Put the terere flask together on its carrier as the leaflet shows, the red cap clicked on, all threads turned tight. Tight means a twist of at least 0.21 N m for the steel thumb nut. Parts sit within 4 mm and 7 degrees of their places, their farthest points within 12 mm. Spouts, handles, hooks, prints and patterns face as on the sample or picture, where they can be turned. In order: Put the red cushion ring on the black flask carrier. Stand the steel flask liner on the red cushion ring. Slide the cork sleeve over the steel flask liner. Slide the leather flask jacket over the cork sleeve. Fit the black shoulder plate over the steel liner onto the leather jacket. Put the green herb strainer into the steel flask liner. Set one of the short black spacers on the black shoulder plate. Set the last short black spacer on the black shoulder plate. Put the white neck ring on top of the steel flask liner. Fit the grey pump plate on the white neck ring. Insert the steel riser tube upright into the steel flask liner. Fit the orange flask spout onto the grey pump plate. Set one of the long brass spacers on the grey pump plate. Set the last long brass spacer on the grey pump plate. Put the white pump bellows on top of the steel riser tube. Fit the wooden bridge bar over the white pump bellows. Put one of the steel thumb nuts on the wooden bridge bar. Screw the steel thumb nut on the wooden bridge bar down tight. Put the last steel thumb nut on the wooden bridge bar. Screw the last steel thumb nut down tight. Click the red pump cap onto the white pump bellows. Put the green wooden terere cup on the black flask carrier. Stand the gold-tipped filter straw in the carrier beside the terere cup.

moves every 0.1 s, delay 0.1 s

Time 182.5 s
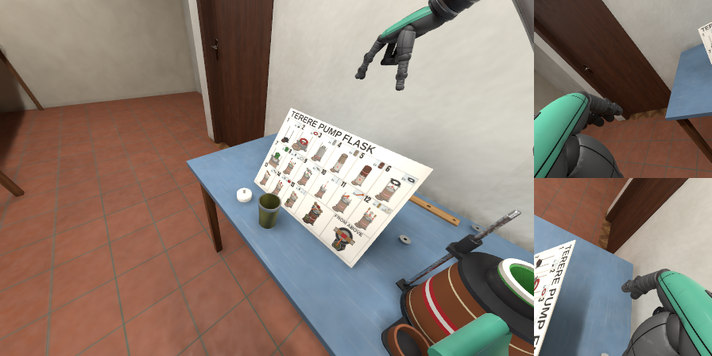C540 R575520376502600500463501593096t515488623i524606624m506606626r490540566l478539560e603524292 L386501278510594534472535410096t515512623i521394624m504394625r487393622l472396602e376538203 E481527

R550528520501513500500e509508493
R543540517500513500500
R534552513500513500500
R526557510501512500500
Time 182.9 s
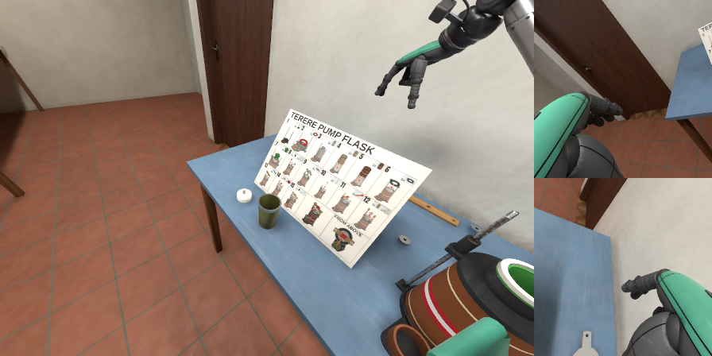C540 R595534384501600500481501598096t515488623i524606624m506606626r490540566l478539560e607527290 L386501278510594534472535410096t515512623i521394624m504394625r487393622l472396602e376538203 E481527

R520559508501511500500
R519559507500511500500
R519560507500511500500
R519561508500511500500
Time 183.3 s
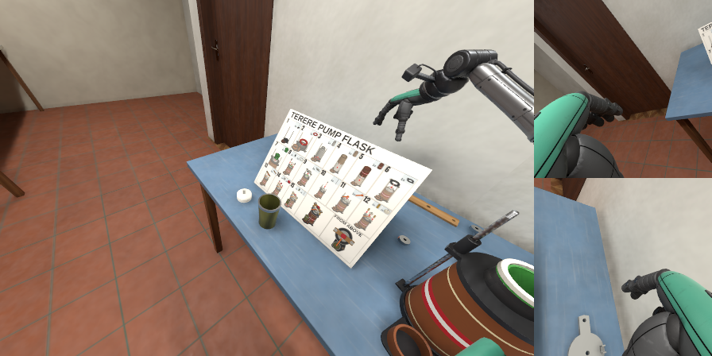C540 R604559387501600500497500600096t515488623i524606624m506606626r490540566l478539560e613534284 L386501278510594534472535410096t515512623i521394624m504394625r487393622l472396602e376538203 E481527

R519561508500511500500
R519560507500511500500
R518558506501510500500
R516556506501509500500e496509504
